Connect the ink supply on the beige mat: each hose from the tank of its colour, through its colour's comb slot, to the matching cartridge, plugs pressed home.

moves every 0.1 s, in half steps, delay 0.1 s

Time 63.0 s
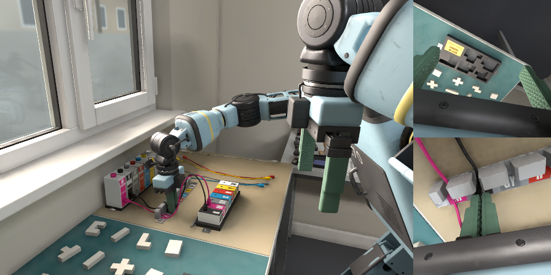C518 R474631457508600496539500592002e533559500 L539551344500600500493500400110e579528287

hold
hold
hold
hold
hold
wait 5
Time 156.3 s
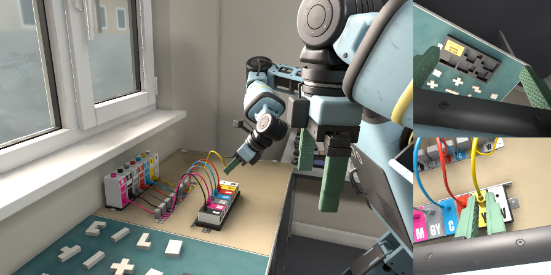C518 R514609482435570530541500591011e545534534 L539551344500600500493500400110e579529287

R491528504515512529500
R499516503506506515500
hold
R501500502502500499500
hold
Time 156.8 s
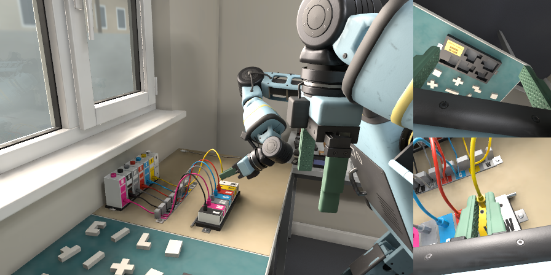C518 R513612482428558538546500589011e540541527 L539551344500600500493500400110e579529287

hold
hold
hold
hold
hold
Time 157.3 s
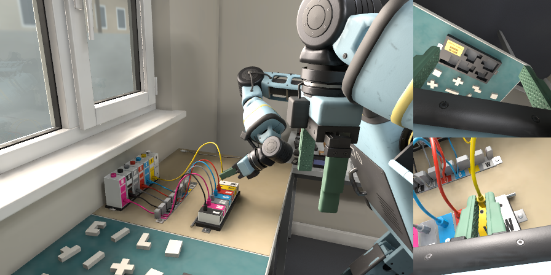C518 R513612482428558538546499589011e540541527 L539551344500600500493500400110e579529287

hold
hold
R499508492
R498516486499500503500
R498522490
R498522496
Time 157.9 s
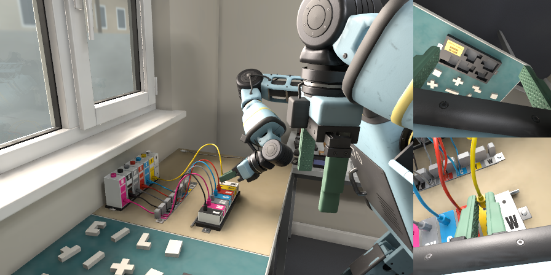C518 R513615481427558538546500589011e539542525 L539551344500600500493500400110e579529287

R500518500
R500512500
R500510500
hold
hold
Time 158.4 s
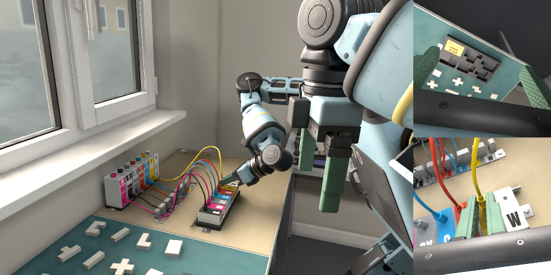C518 R512617480427556538546500589011e539546524 L539551344500600500493500400110e579529287

hold
R500510500
R500514500
R500518500
R500522500
R500516500
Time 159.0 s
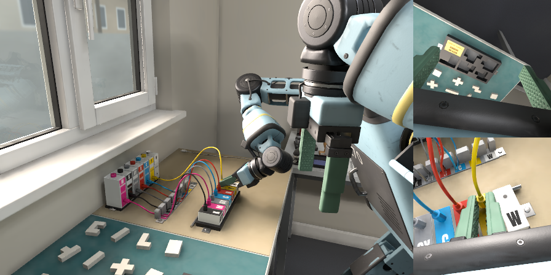C518 R512619480426556538546500589011e538547523 L539551344500600500493500400110e579529287

R500516500
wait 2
R500512500
R500506500
R500502500e501488502
R500498500498500496510e500488500
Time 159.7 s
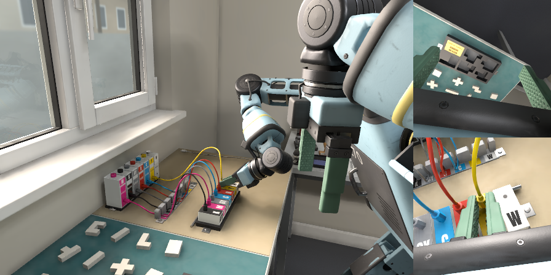C518 R512619481427556538546500589011e538546523 L539551344500600500493500400110e579529287

R500498500499500498509
hold
R500498500
R504496498
R514478492
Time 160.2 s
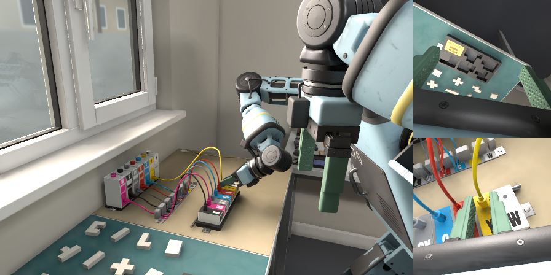C518 R513618480427557538546500589020e538545524 L539551344500600500493500400110e579529287

R525456487499498498500
R518428490494498487500
R500412500489498474510e536420558
R472412512483496461500e559412581 Le500500500
R452424521479492452500e573432588
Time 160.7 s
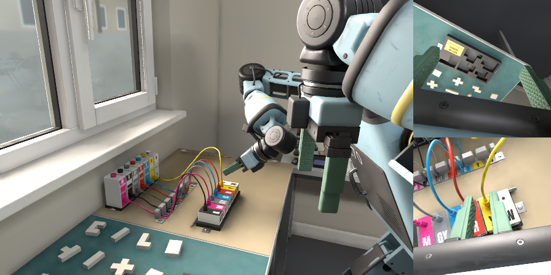C518 R516604479433566534545500589024e542535529 L539551344500600500493500400110e579529287

R435442526478492449500e563458571
R426456530477492447500
R422476531478492449500
R422490531479492452500
R426512530482492458500
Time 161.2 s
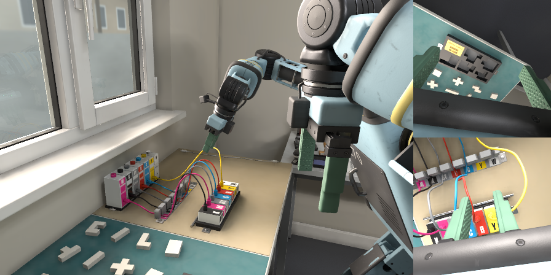C518 R496589487473596512537499593030e554526543 L539551344500600500493500400110e579529287

R426526530485494465500
R437532525492496475500
R453528518
R474520511
R492508506501500502500
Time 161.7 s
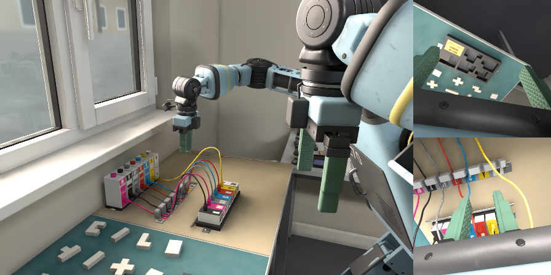C518 R480594493496600501533500594030e547533536 L539551344500600500493500400110e579529287

hold
hold
R500502500500498500500
R503506507499482498500
R508510514500464496500
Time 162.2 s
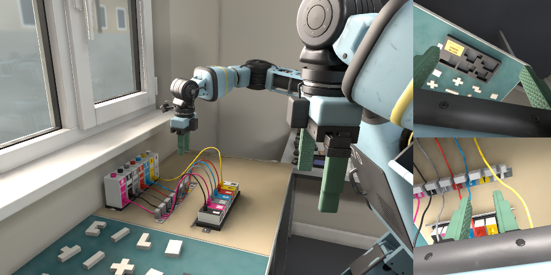C518 R479595494495600502533500595030e546533536 L539551344500600500493500400110e579529287

R513512520500448496500
R515516524500438496500e512506519
R516520526499434494500e512506517
R515522524499438494500
R513534520500448496500
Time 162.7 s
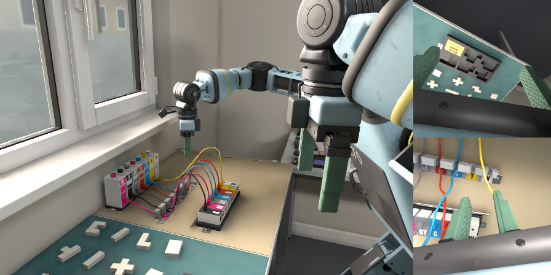C518 R483600500499600500479499598030e549536540 L539551344500600500493500400110e579529287

R511546515498458496500
R506548508499476498500
R502542504500492500470
R502526499
hold
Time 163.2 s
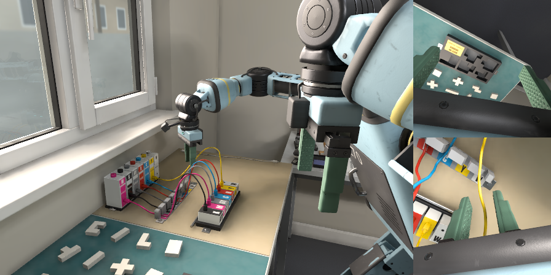C518 R485610503501600500454500589029e550541542 L539551344500600500493500400110e579529287

hold
hold
hold
R499502498500506500500
R498508486502526495500
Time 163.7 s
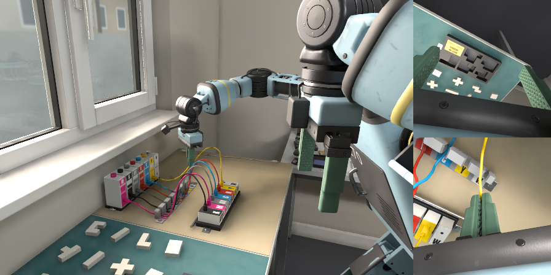C518 R485611503501600500455500589002e549542542 L539551344500600500493500400110e579529287

R499516472503548488500
R500520465503560486500
R500520465503562486500
R500518465503562486500e477508462
R499518468503558488500
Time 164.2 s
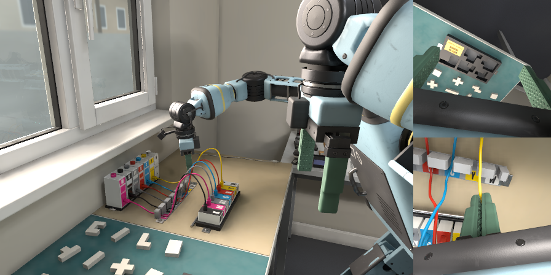C518 R485616495513599499502501600002e543545532 L539551344500600500493500400110e579529287

R498510479501536493500
hold
R500500500
hold
R500502500500502500500
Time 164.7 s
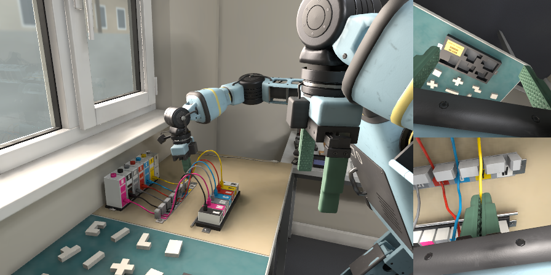C518 R484618491517599496523500597002e541546529 L539551344500600500493500400110e579529287

R500512500499516494500
R503524501498528490500
R503536501497522493500
R500540500
R503542501
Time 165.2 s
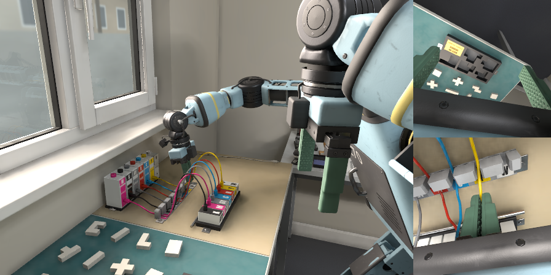C518 R485622491521597492537500593002e541549528 L539551344500600500493500400110e579529287

R505538502
R503524503
R501508502
hold
hold
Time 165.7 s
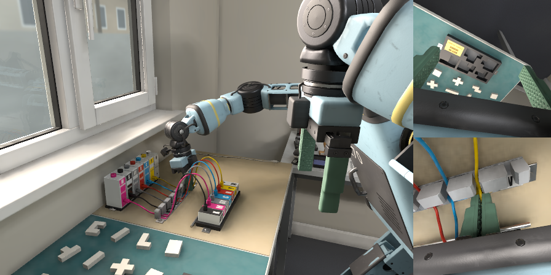C518 R485630491521597491537500593002e541553528 L539551344500600500493500400110e579529287

R500502500500500500517
hold
hold
hold
R495498504500500500510
R490496511
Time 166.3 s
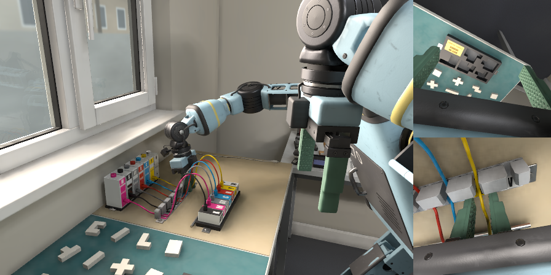C518 R485630492521597491537500593026e541553528 L539551344500600500493500400110e579529287

R486484513
R487466510
R476446510506500515500
R453432518517502540500
R439410531518498547500
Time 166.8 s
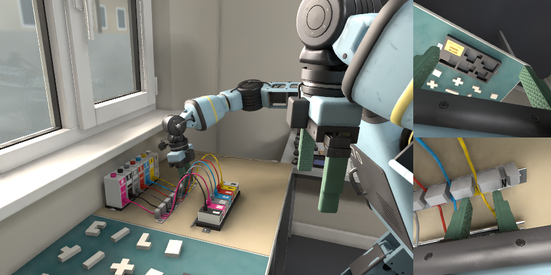C518 R480622495513599495537500593029e542546530 L539551344500600500493500400110e579529287

R457408541508488525500
R473414559500470504497
R492434577496444491500
R509454586498428486500
R516468582500424485500e510486513
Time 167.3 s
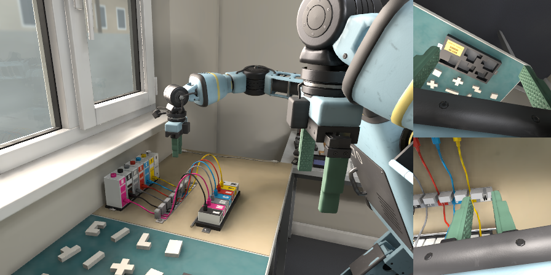C518 R473600511500600500507500600026e546538536 L539551344500600500493500400110e579529287

R518480577502422484500
R519486575504422485500
R521492574505422487500
R520496572508424488500
R522500571510422489500
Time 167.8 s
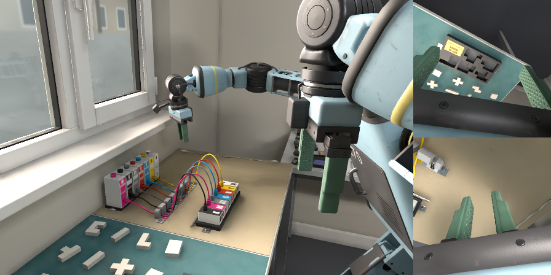C518 R478595532511599509439500579026e549536540 L539551344500600500493500400110e579529287

R520502567510422489500
R519506568511422491500
R517508569513424494500
R517512569514424496500e546494546
R515514570514422498500e553492547
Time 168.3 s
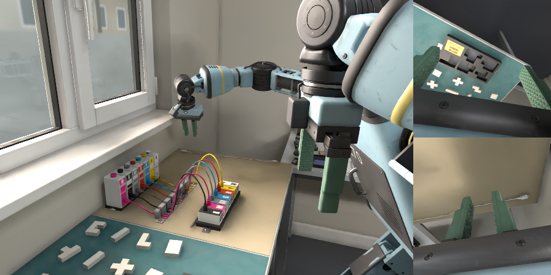C518 R483597551505596528402500518026e558535550 L539551344500600500493500400110e579529287

R511518571513422501500
R508520573512424503500
R504532575512424503500
R495536574512422508500
R487544571508424509500
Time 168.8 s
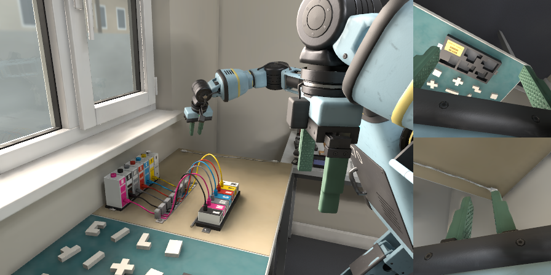C518 R486602569482592535411500454026e571537560 L539551344500600500493500400110e579529287

R477552569508426509500
R466558563507436510500
R455564552504450509500
R451560538502468506500
R458548525502486504500
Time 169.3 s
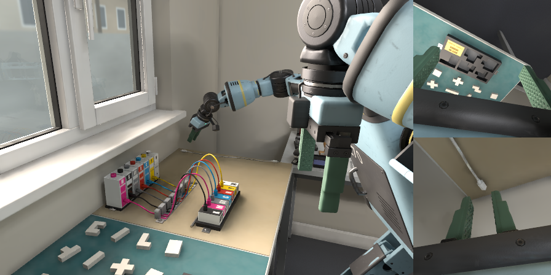C518 R477618588454586522458500409026e574549562 L539551344500600500493500400110e579529287

R471532513499496503500
R486514504
hold
hold
hold
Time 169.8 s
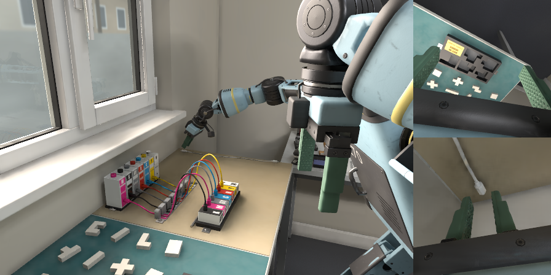C518 R473624590452586520461500408026e569552559 L539551344500600500493500400110e579529287

R493524503500512500500
R489544505500522500500
R493540503500516500500
R497518503
hold
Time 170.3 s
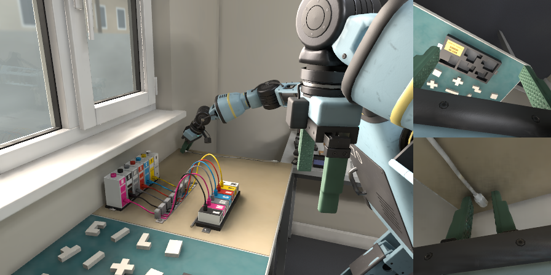C518 R471631591455586525452500412026e565556556 L539551344500600500493500400110e579529287

R500502500500500500474
hold
hold
hold
hold
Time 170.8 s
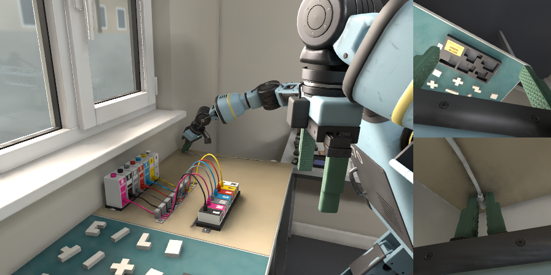C518 R471631591455586525452500412012e565556556 L539551344500600500493500400110e579529287

hold
R518478486
R535454470e551446541
R541434448498498501500
R534432422496494502500
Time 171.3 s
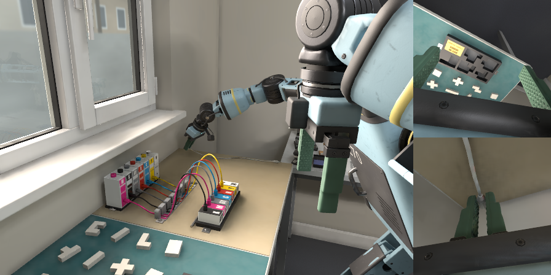C518 R477622585454585524452499412012e574548562 L539551344500600500493500400110e579529287

R515440404496494502500
R499454392496492500500
R488468386494490501500
R482478382493490503500e475486487
R476490384493490503500e463488479
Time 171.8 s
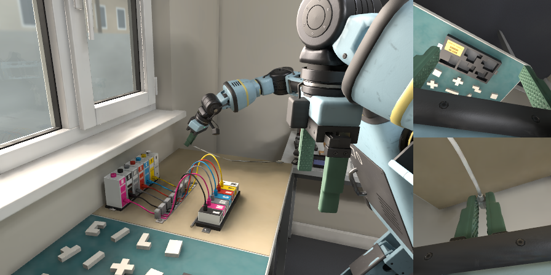C518 R477611559451586517459495409012e577543564 L539551344500600500493500400110e579529287

R470498385494490502500e452492470
R466510386494490502500
R464520387492490501500
R464530391494492501500
R461532399494494502500
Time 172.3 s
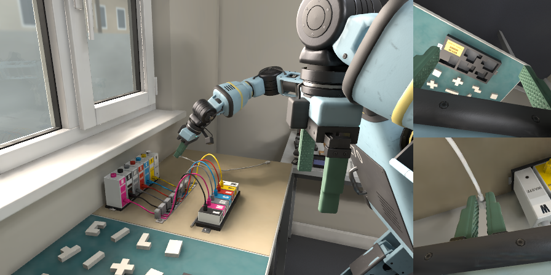C518 R467614524449586507468488406012e561543553 L539551344500600500493500400110e579529287

R465538415496494502500e446516449
R471540432
R477534458
R483524477
R492514492
